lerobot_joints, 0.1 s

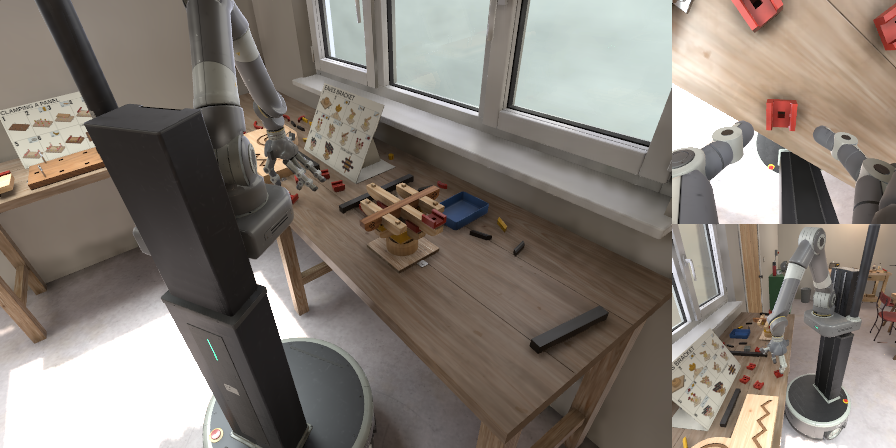R joints -30 30 -9 126 0 30 96, 453 151 79, -1 -3 -100, 3 -100 3, 66, tips 0 -46 176, 30 125 157, 0 43 178, -30 125 157. Torso joints 794. Base. Camera -518 -621 754, 69 43 -58, 45 -89 -11
{"j1.pos": -30.4, "j2.pos": 29.9, "j3.pos": -9.5, "j4.pos": 125.7, "j5.pos": -0.2, "j6.pos": 30.1, "j7.pos": 95.8, "grip.pos": 43, "thumb_x.pos": 0.0, "thumb_y.pos": -45.7, "thumb_z.pos": 176.0, "index_x.pos": 30.3, "index_y.pos": 124.6, "index_z.pos": 156.7, "middle_x.pos": 0.0, "middle_y.pos": 43.3, "middle_z.pos": 178.1, "ring_x.pos": -30.3, "ring_y.pos": 124.7, "ring_z.pos": 156.8, "t1.pos": 794.0, "forward.pos": 0.0, "left.pos": 0.0, "turn_left.pos": 0.0}

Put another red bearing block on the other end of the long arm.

{"j1.pos": -29.9, "j2.pos": 30.6, "j3.pos": -9.0, "j4.pos": 125.9, "j5.pos": 0.7, "j6.pos": 28.5, "j7.pos": 95.6, "grip.pos": 44, "thumb_x.pos": 0.0, "thumb_y.pos": -46.0, "thumb_z.pos": 176.0, "index_x.pos": 30.3, "index_y.pos": 124.6, "index_z.pos": 156.6, "middle_x.pos": 0.0, "middle_y.pos": 44.1, "middle_z.pos": 178.1, "ring_x.pos": -30.3, "ring_y.pos": 124.4, "ring_z.pos": 157.3, "t1.pos": 794.1, "forward.pos": 0.0, "left.pos": 0.0, "turn_left.pos": 0.0}
